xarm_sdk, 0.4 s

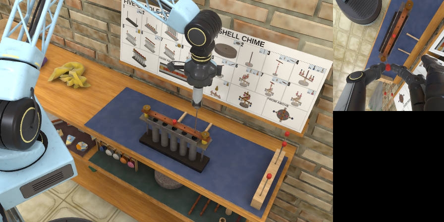R 636 -102 345, 6 3 -100, 70 71 7, 9, tips 0 -18 175, 30 95 177, 0 14 177, -30 95 176. Camera 79 -702 1078, 42 58 -70, 82 -57 1
arm.set_servo_cartesian([635.7, -101.5, 345.1, 176.0, 1.3, 135.6])
arm.set_gripper_position(48)
arm.move_thumb(0.0, -18.5, 175.0)
arm.move_index(30.3, 94.6, 176.6)
arm.move_middle(0.0, 13.5, 177.5)
arm.move_ring(-30.3, 94.8, 176.3)

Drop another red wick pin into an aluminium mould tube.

arm.set_servo_cartesian([635.3, -101.8, 289.6, 176.0, 1.3, 135.6])
arm.set_gripper_position(0)
arm.move_thumb(0.0, 2.9, 165.4)
arm.move_index(30.3, 94.5, 176.7)
arm.move_middle(0.0, -19.5, 159.5)
arm.move_ring(-30.3, 94.5, 175.8)
